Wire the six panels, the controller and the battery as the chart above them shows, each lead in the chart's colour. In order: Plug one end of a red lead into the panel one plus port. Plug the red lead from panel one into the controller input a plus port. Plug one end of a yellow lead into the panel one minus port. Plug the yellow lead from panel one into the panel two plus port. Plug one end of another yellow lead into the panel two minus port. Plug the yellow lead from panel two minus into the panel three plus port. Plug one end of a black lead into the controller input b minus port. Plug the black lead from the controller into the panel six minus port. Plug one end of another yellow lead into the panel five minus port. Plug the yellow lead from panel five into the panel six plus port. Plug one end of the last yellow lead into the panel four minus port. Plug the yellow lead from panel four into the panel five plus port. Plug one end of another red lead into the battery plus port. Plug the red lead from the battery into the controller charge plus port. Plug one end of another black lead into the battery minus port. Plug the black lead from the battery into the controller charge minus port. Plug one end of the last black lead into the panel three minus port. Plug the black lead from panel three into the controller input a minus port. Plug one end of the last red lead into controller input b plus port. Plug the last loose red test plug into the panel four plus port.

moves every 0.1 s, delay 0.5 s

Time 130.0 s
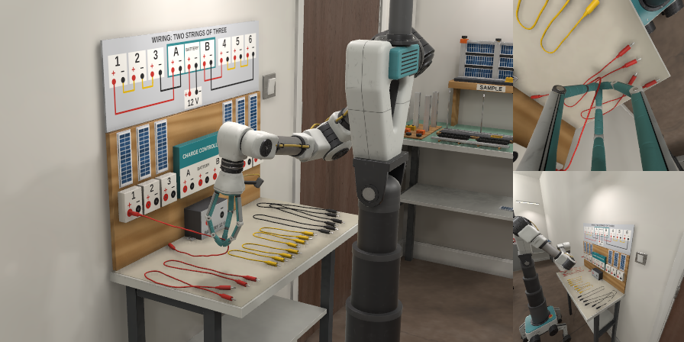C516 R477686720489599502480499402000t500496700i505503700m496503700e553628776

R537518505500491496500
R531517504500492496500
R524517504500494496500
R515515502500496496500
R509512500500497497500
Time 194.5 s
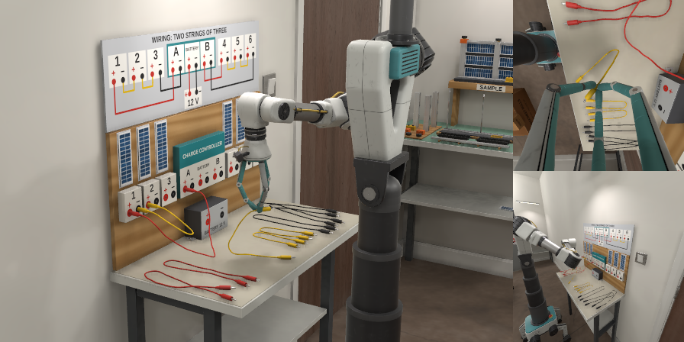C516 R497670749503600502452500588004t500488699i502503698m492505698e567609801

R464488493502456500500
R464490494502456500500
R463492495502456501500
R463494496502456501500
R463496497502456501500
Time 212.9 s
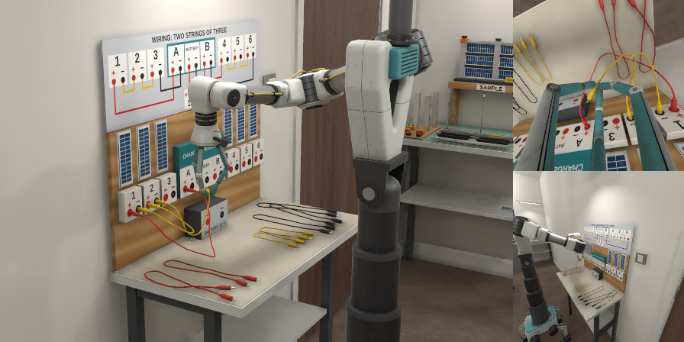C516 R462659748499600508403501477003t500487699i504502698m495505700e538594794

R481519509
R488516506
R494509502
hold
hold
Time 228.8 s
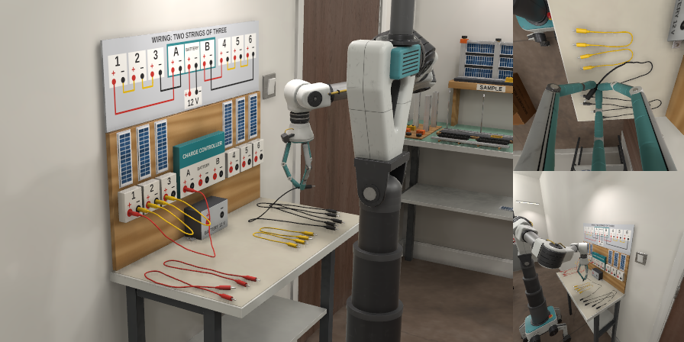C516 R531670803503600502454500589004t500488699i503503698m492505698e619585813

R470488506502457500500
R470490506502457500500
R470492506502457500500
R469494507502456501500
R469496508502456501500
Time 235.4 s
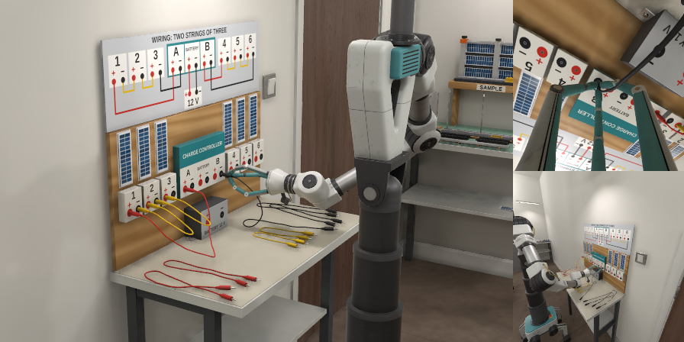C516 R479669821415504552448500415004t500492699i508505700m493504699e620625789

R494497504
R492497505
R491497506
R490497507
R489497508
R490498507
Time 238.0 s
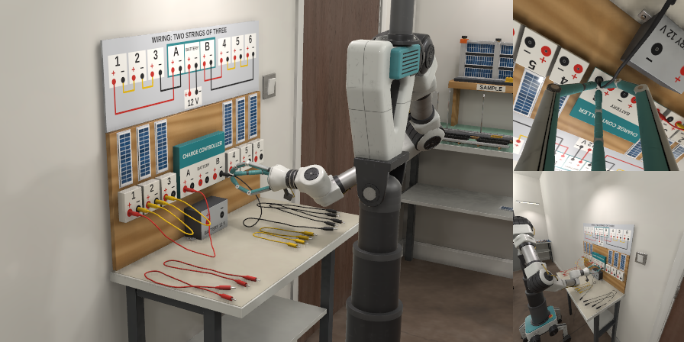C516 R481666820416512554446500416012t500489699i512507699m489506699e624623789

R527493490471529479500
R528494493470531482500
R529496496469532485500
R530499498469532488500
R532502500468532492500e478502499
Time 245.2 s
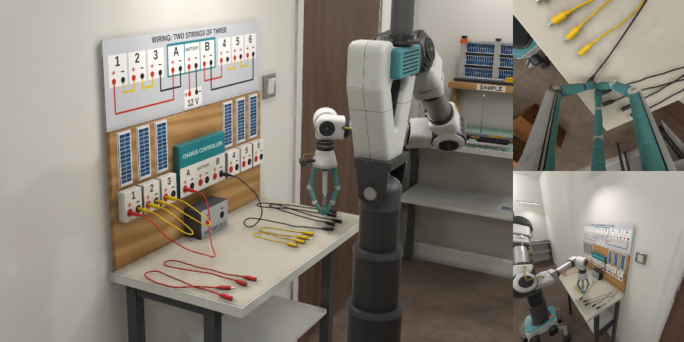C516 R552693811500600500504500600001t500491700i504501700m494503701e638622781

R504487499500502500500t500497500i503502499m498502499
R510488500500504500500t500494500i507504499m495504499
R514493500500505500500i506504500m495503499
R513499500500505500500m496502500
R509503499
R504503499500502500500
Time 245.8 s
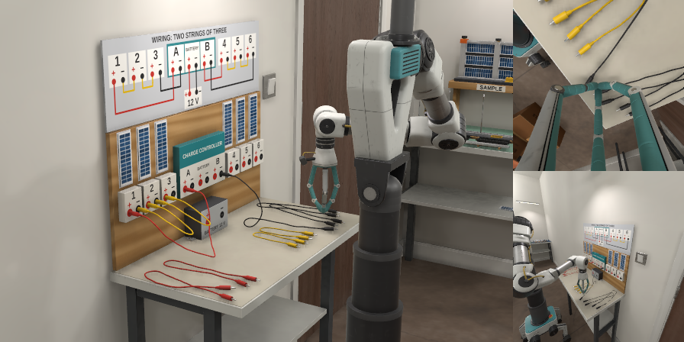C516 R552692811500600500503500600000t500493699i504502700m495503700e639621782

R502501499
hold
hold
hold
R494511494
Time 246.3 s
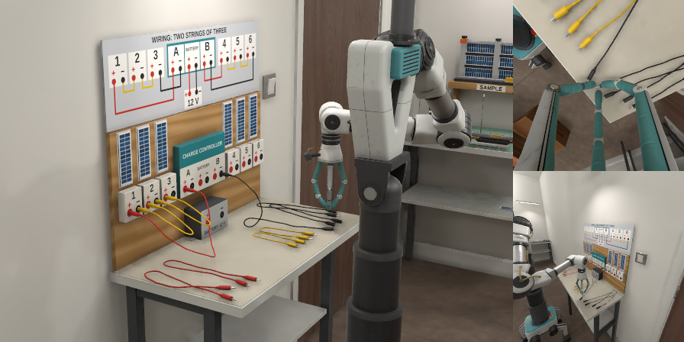C516 R556690811500600500509500600012t500487700i510506700m489506699e642620780

R488524489500501500500
R486534487
R488535489
R493527493
R498519496501500500500
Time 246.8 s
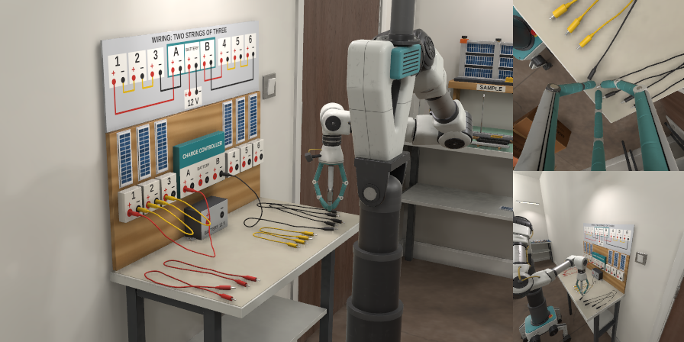C516 R557691811500600500510500600012t500487700i510506700m489506699e643620780

R500512498
R500509499
R500506499
Ri497498500m502498500
R501500498i496497500m504497500
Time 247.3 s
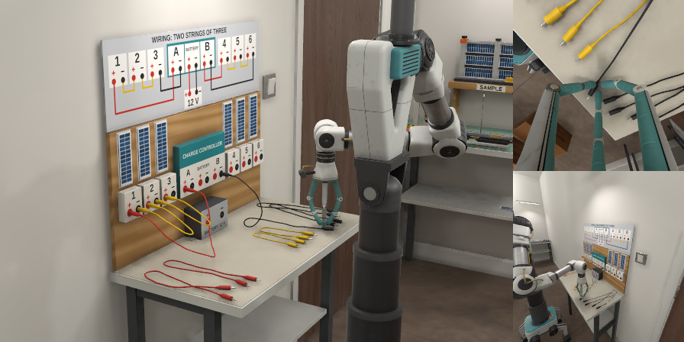C516 R552704808500600500511500599012t500487700i510506700m489506699e638626777

Rm500499500
Ri495497500
R500500499i495498500
Ri495497500
Rt500504499i496497498m505496498
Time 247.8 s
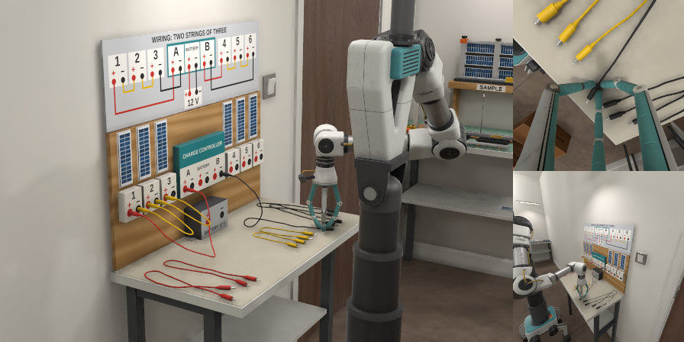C516 R552706808500600501511500599012t500486700i510506700m489507700e637627776

R501500498t500509497i492495496m511494496
Rt500510497i490494495m512493496
hold
hold
R500498499
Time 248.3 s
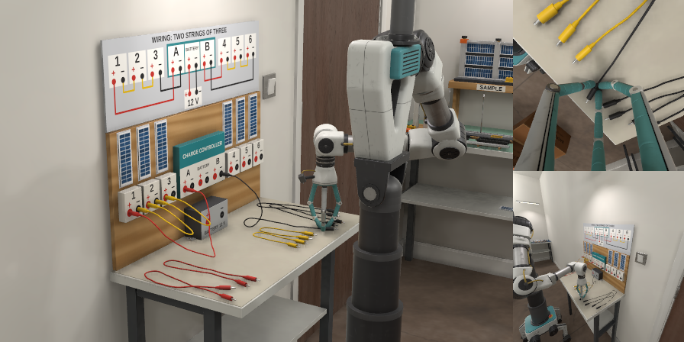C516 R552706808500600501511499599008t500486700i505503700m489506699e638627776

R500496499
R500493499
R500490499
R501485499
R501481499
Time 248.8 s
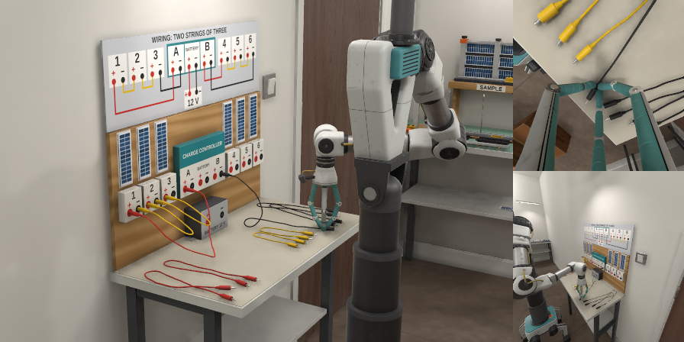C516 R552707808500600500511500599004t500488699i503503699m494506699e638627775

R501475502500499500500
R502470506500496499500
R501462512500488499500
R500457517500479499500
R497454523500469499500
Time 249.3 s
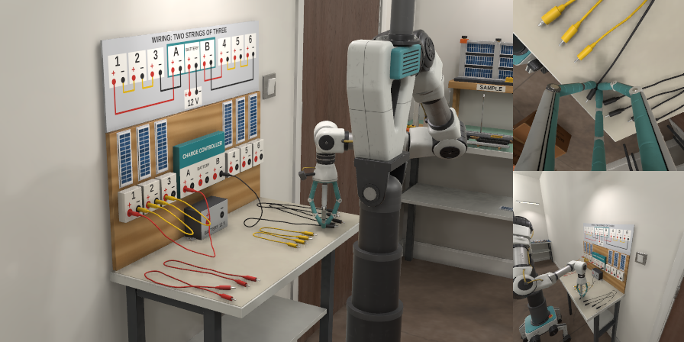C516 R552703808500600500511500599004t500488699i503503699m494506699e638626776

R494453528500463499500
R490456530500459498500
R487459532500457498500
R485464532500457498500
R485468532501456499500
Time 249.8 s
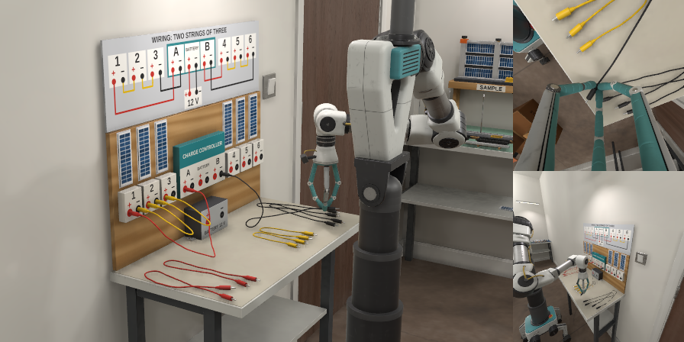C516 R552689812501600501495499600004t500488699i503503699m494506699e639620782

R484472532502456499500
R483475532502456499500
R481478532502456499500
R480480532502456499500
R480483532503455500500
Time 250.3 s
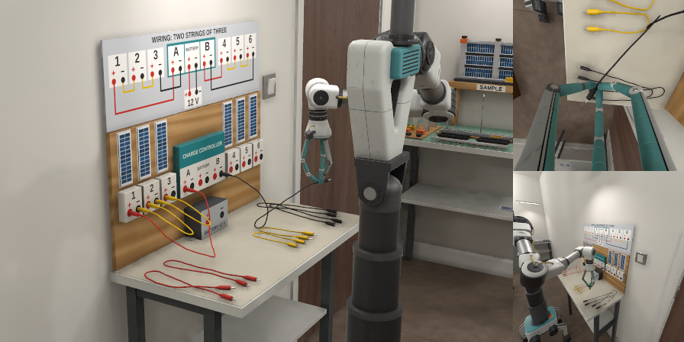C516 R548672826503600502438500578004t500488699i503503699m494506699e634604798

R479485533503455500500
R479488533503455501500
R478490533503456501500
R477494533503456501500
R476496533503455501500
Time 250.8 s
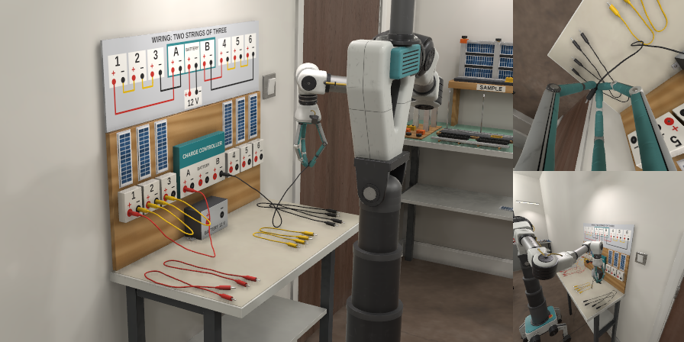C516 R540662841502600506403500524004t500488699i503503699m494506699e626597806

R475501533502455501500
R474506533502456501500
R474512529502461502500
R476516525502468502500
R480518519502480501500
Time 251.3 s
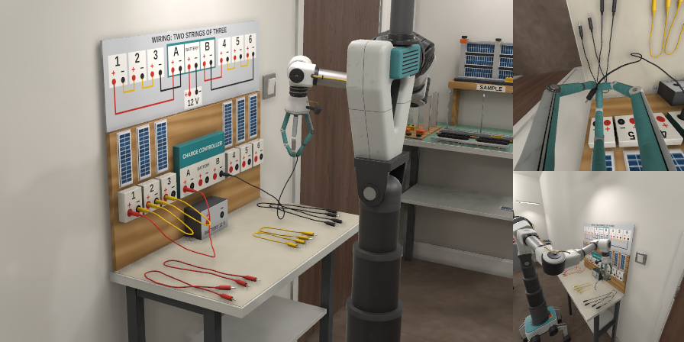C516 R530659856496600508409499459004t500488699i503503699m494506699e616595810

R484517512
R490511506
hold
hold
hold
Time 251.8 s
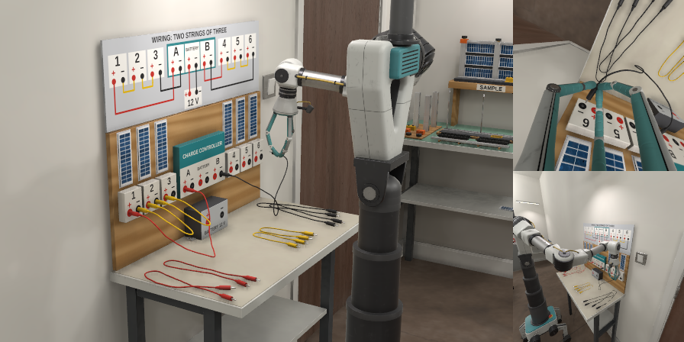C516 R518663869490599505446499416004t500488699i503503699m494506699e602597812

hold
hold
hold
hold
R502498498
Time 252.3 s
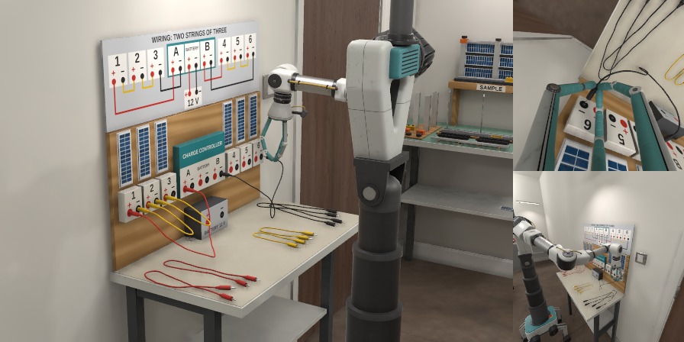C516 R515667872489599506450500414004t500488699i503503699m494506699e596599811

hold
hold
hold
hold
R499498499500499500500
R497499501500498500500
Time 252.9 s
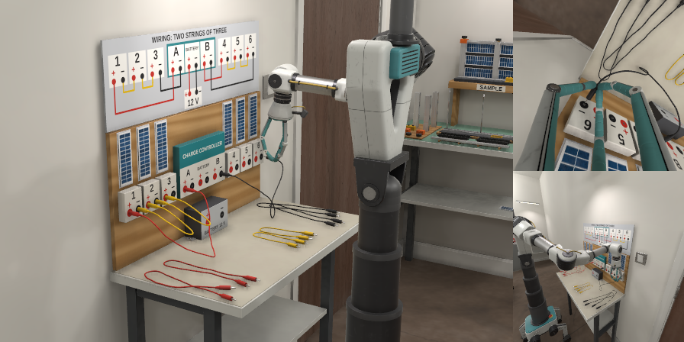C516 R515667872489599506450500414004t500488699i503503699m494506699e596599811

R496499501
R495499501501498500500
R495499501501499500500
R496498501
R496498501
R497498500
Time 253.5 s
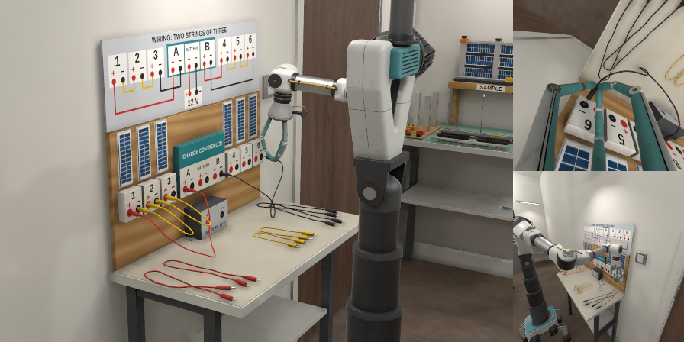C516 R514667873489599506451500413004t500488699i503503699m494506699e596599811

hold
R499498499
hold
hold
R500498499
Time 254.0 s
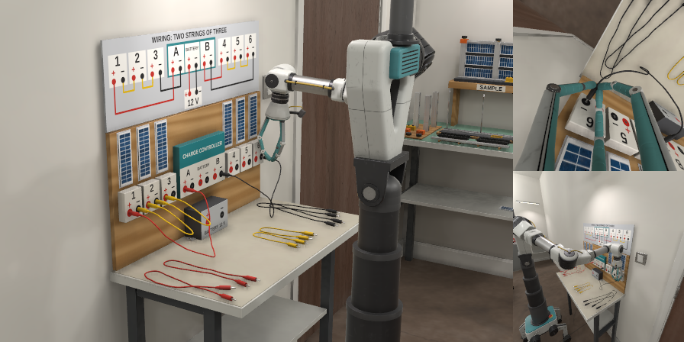C516 R512668874489599506451500413004t500488699i503503699m494506699e593599811

hold
R500498499501500503500t500513495i485491493m513490494
R500497499504500507500t500518493i480487489m519487490
R499496499506500510500
R498495499507500512500i480487489
R497495500506500510500
R496496501504500507500t500513495i484490492m513490493
R497496500502500505500t500508498i490494496m506494497
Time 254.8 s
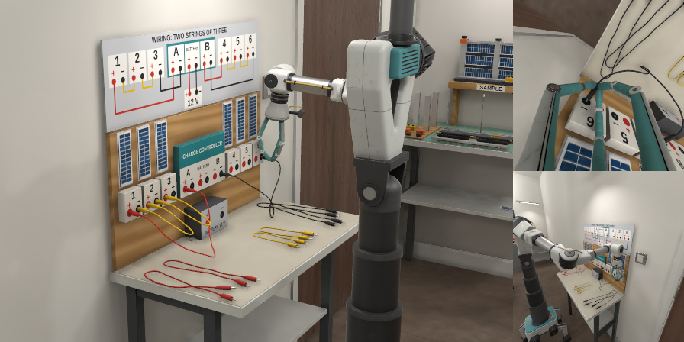C516 R512668874489599506451500413003t500488699i503503699m494505698e592599811

R499497498t500505499i493496497m503495498
R501498497501500503500i494496497m503496499
R502498497502499503500t500503500i499499499m499498500
R503499497504500507500t500500501i505502500m496501501
R504500497507500511500t500499501i507504501m495501502
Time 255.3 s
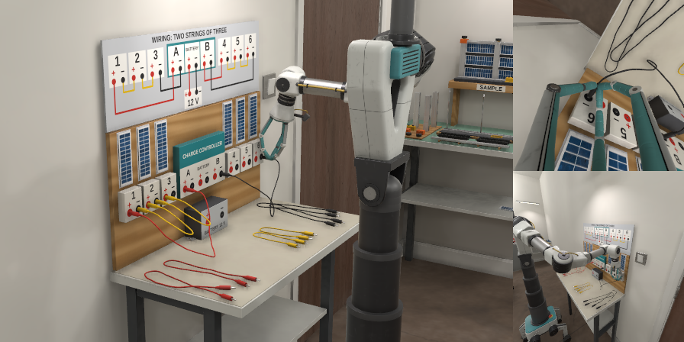C516 R511667875476596514451501413001t500490698i503502699m496505698e603600810

R505501497510500517500t500499500i507504501m496501501e547491493
R507502497513501523500t500499500i505502501e558478493
R507503496515501527500i501500500e560475490
R507504495516501529500e552484486
R504505492516500530500e542510476
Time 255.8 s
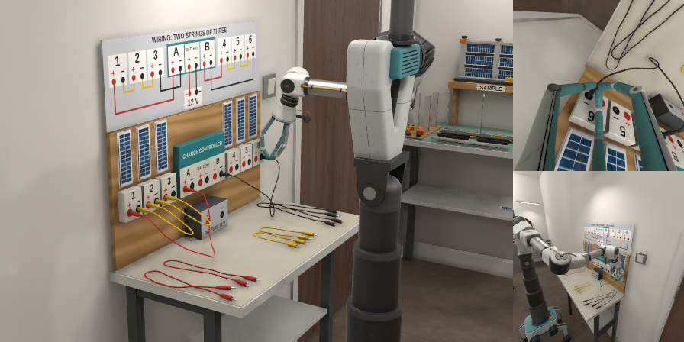C516 R511666875471594516451500413004t500489699i505503699m493505698e608599810

R502506492517499531500
R504507493519499533500
R508509495520501534500
R510512496520502534500
R508512497519503530500
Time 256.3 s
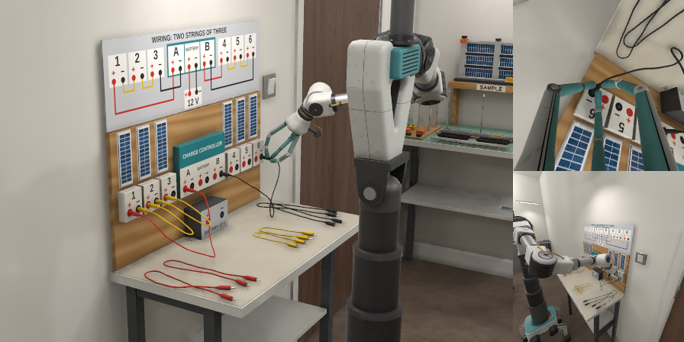C516 R512667876444576534449501414012t500488700i511507700m489506699e631593806

R504511497516502525500e459559448
R501507498511502517500e464536469
R499504499506501510500t500501500e477517487
Rt500506500m504498500e488506497
hold
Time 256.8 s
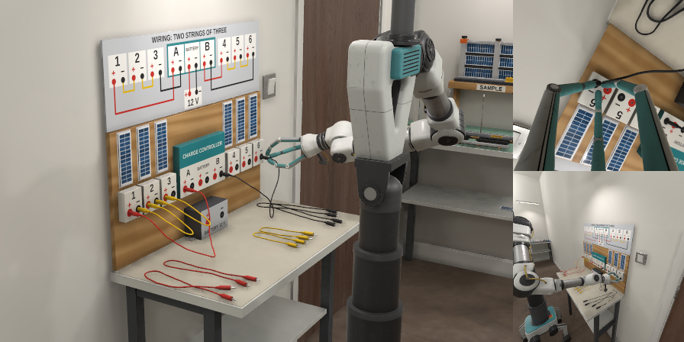C516 R511667875418531547450499413012t500487700i511507700m489506699e638623781

Rt500506500m504498500
Rt500499499m504498500
Rm504497500
Rt500502499m501499500
Rt500510498i491495497m508495496
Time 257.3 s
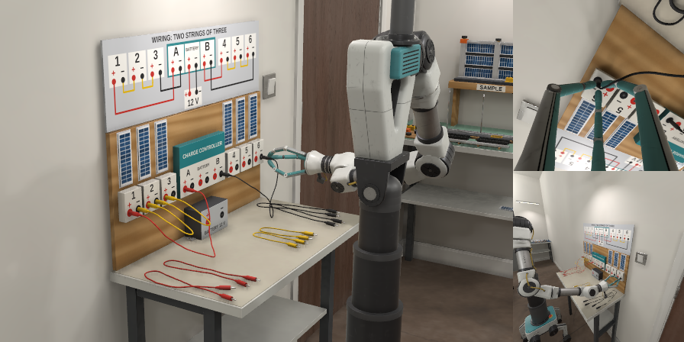C516 R512668875414503552448500414010t500489700i511506699m490506699e626639767

hold
Rt500509497
R499497499i491494496m507496497
R498497500t500509497i490493496m509496497
R497497501t500510497i488492495m510495496
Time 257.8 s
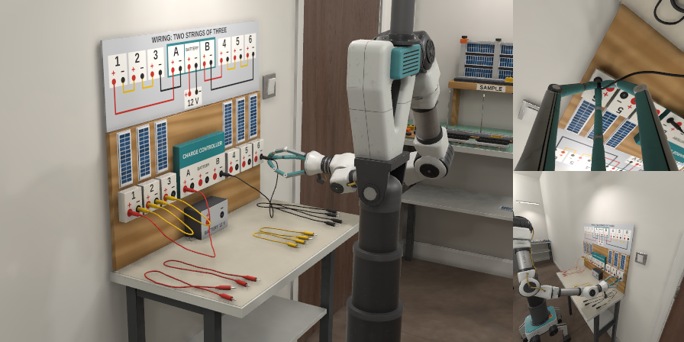C516 R512668875414503552448500414006t500490699i511506700m494503700e626639767

R495497502t500511496i487491494m511494495
R493497503t500511496i486491494m512493495
R491498504t500512495i484490493m513492494
R490498505t500513495i483489493m515491494
R488498505t500514494i482488492m516490493
R488499505t500515494i481487491m517490492
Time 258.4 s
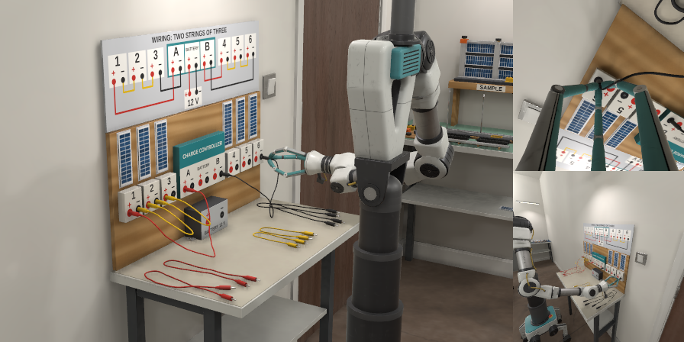C516 R512668875415503552448500414002t500495699i510507699m496502698e626639767

R488499505t500510496i488491495m511493495
R486499507t500506498i493494497m506496498
R486499507
hold
R486500506
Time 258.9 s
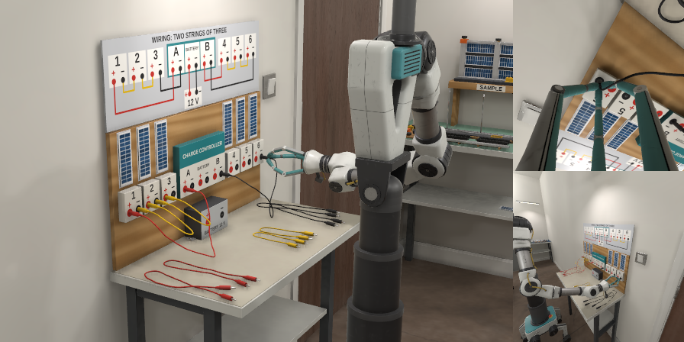C516 R511667876415503552448500414001t500495699i509507699m496503698e624639768

hold
hold
R492500502
R498501498
R500501496
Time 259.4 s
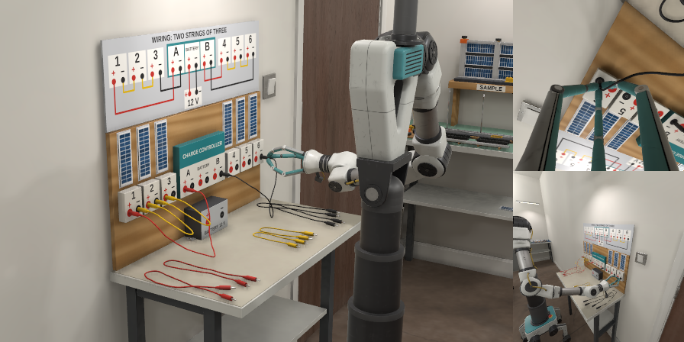C516 R511667877414503552448500414001t500495698i509507698m496503697e623639769

R502501495i493494498
R502500495t500502499i495496499m503499499
R503500495t500495500i501499500m495503501
R505499494t500491501i504501501m491506502
R508497494499500499500t500491501i505502501m490507502
R509491493496502493500m494505501
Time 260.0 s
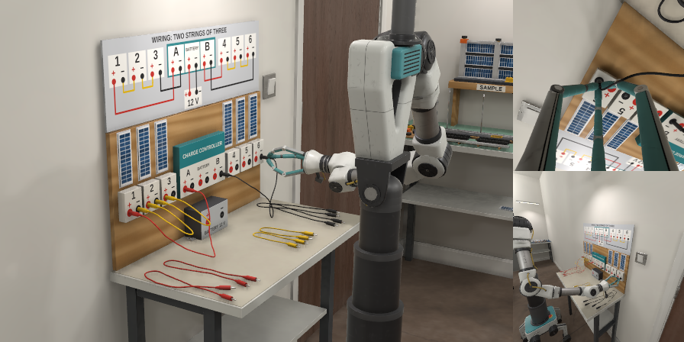C516 R511667876414503552448500414002t500494699i509507698m496502698e624639768

R509485490492505487500i502501500m498502500
R509481484487512481500
R509479479483519478500e528484502
R509479475480525477500e520478518
R509481475479529478500e507476532
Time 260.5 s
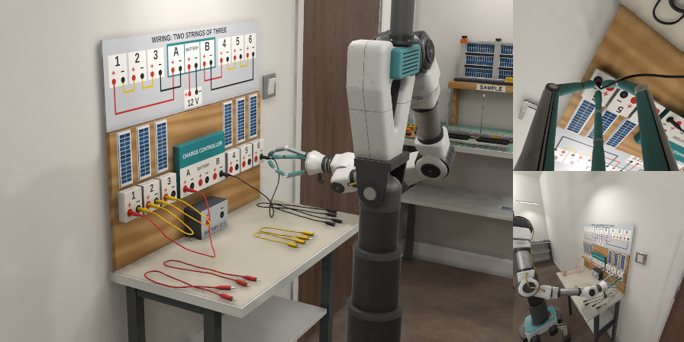C516 R513668875415504552448500415017t500485700i513508700m487507700e626639766

R510485475477531480500
R509489473475532482500
R509492471473532484500
R508495470472532487500
R507497471471532490500
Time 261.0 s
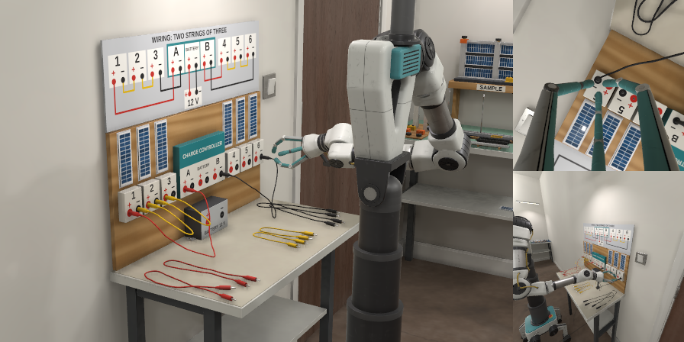C516 R518663868434540564430499429020t500483700i514508699m486508700e638633766

R507499471470533492500
R507500471470533495500
R507502471470533498500
R507503473473531502500e474489519
R508505475475529504500e505472533
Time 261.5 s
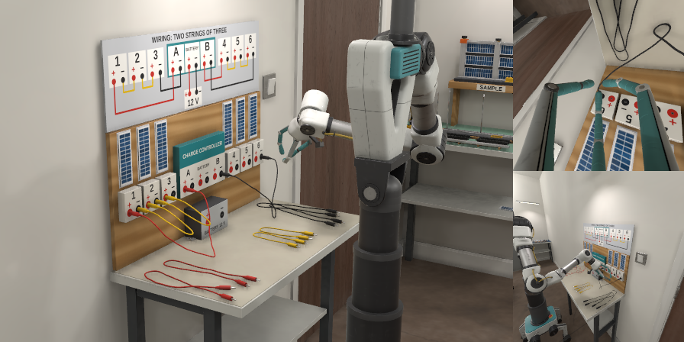C516 R525661856482577561404499474020t500483700i514508699m486508700e618633780

R511505478477528505500t500504500i497498500m503498500e524466536
R514507476477530507500t500505498i495497498m505497498e523478521
R513509471480534509500t500501500i499500500m501499500e521493504
R513512465487538507500t500503499i498499499m503498499e521505490
R512513461494541504500t500508498i491495497m509494497e523510484
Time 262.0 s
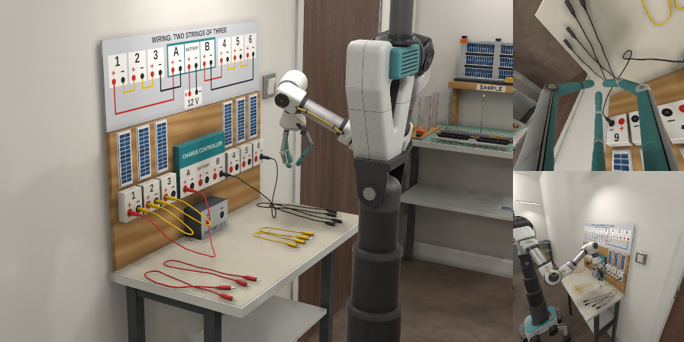C516 R529664844504595530401499517020t500483700i514508699m486508700e599635782

R512515458498543502500t500499500i501500500m500500501e527507485
R511516459499544501500t500497501i502501501m497502501e531501489
R511518460500544500500e533495493
R510519461500544500500e532492495
R510520463500544500500e531490497
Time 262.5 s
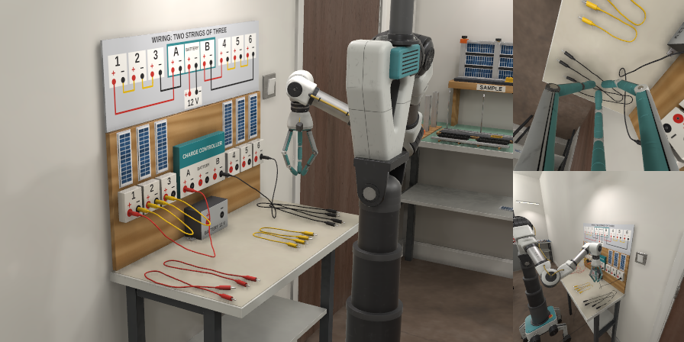C516 R534669830501600501421500562011t500488699i511506699m490506699e608628789

R509521464499544500500i500500501e528489499
R508521467499544500500e526487501
R507521471499543501500e522487502
R505519477500539501500e518487503
R504518482500533500500e512495498
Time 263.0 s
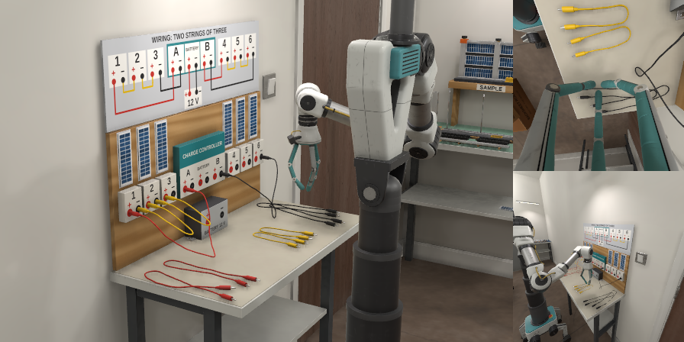C516 R539677812500600501481499598013t500487699i511506699m489507699e623628784

R502515488500523500500
R501513492500515500500
R501508495
hold
hold
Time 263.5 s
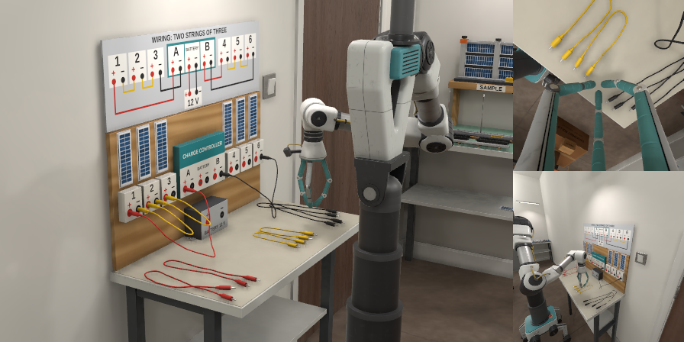C516 R542686801500600500536500593013t500487699i511506700m489507699e630624784

hold
hold
hold
hold
R499499499
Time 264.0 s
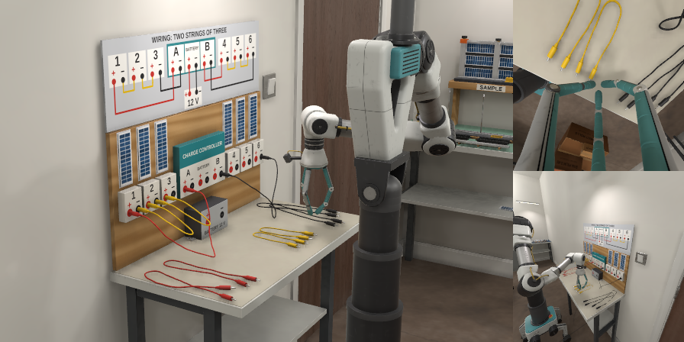C516 R542690799500600500552500586013t500487699i511506700m489507699e631626782

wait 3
R492511498500498500500
R485524497500496501500
R481534496500495501500
R485535496500495500500
R491527497
R496519497
R499512498
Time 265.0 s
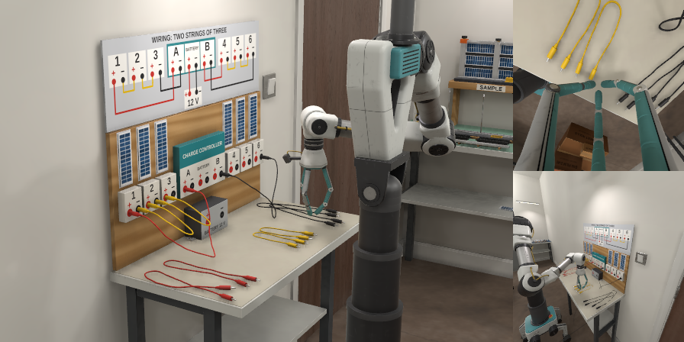C516 R542691799500600500551500586013t500487699i511506700m489507699e631626782

R500510498
hold
Ri497498500m502498500
Ri496497500m500499500
R501500499
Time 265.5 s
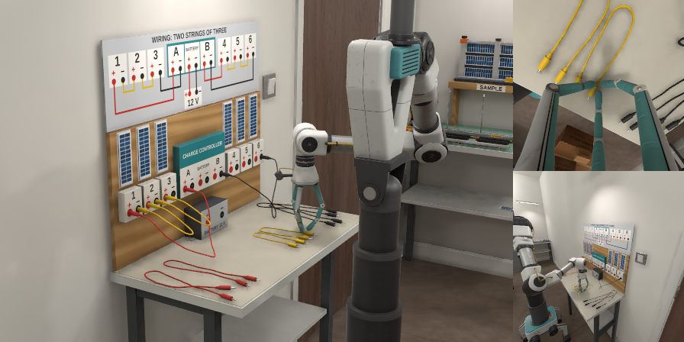C516 R536704798501600499546500589013t500487699i511506700m489507699e625631779

R501500498500500500500i495497500
Ri495497500
hold
Rt500502500i498499499m502499500
Rt500506498i493496496m508496497
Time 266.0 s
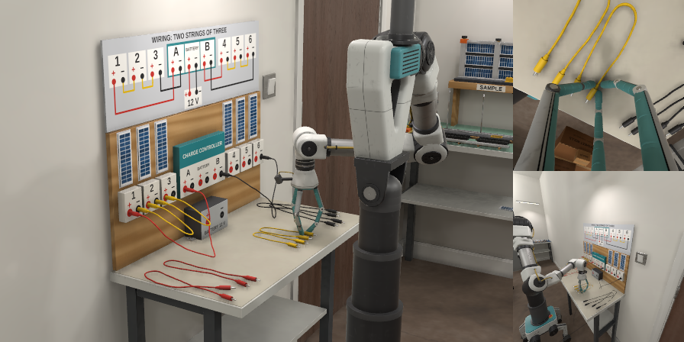C516 R535706798500600500546500589012t500487699i510506700m489507700e625631778

Rt500509497i489494495m511493496
hold
R501499499
R501498499
R501497499
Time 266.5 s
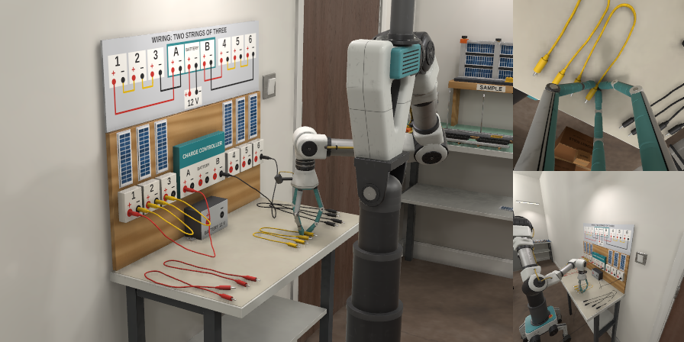C516 R535706798500600500546500589009t500486700i506503700m489507699e625631778

R501494499
R500491499
R500487499
R500484499
R500478501500499500500t500506498i494495498m506496498
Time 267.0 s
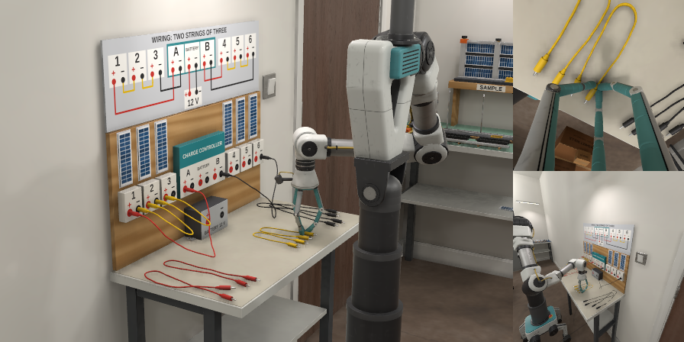C516 R536707798500600500546500589004t500488699i502503698m493505698e625631778

R502472503500497500500t500505498i496496498m504497498
R502466508500491500500e504483519
R502461512500482500500e504475527
R500457517500472499500
R497455521499463499500
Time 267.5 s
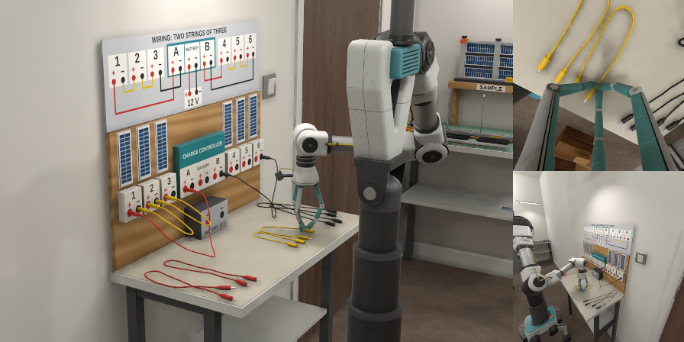C516 R536703798500600500546500589003t500488699i502503698m493505698e625631779

R495457523499458498500
R492460524500456498500
R491464525500455498500
R490468525500454498500
R489471525500454498500
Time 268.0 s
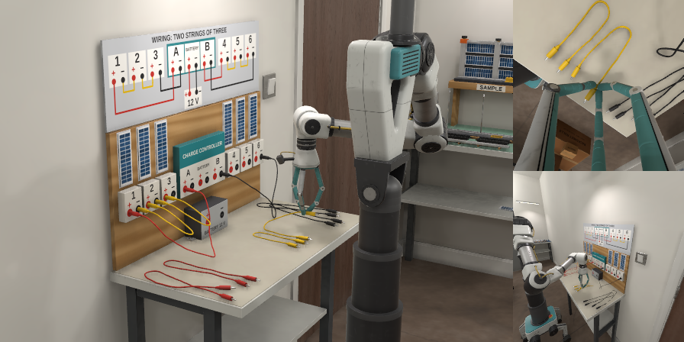C516 R536689802500600500529500596004t500488699i502503698m492505698e626623787

R488474525501454499500t500507498i494495497m506495497
R488477525501454499500t500508498i493494497m507495497
R487479525502454499500m508495497
R487481525502454499500t500507498i494495497m506495498
R486483525502454500500t500506498m505496498
